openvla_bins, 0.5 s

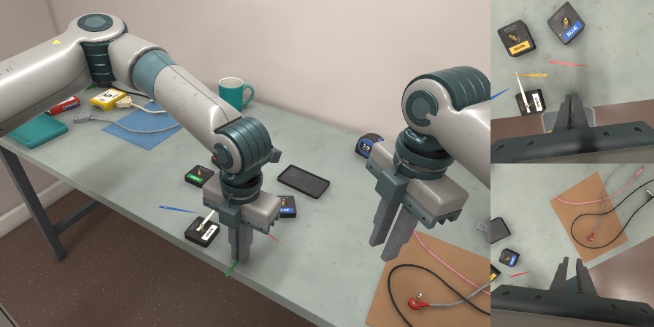R 223 132 548, -1 78 62, 35 59 -73, 20. L -9 176 666, -1 78 62, 85 33 -40, 6. Camera 563, 1 -78 -62

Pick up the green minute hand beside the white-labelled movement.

128 128 128 128 128 128 39 125 130 125 128 128 128 16
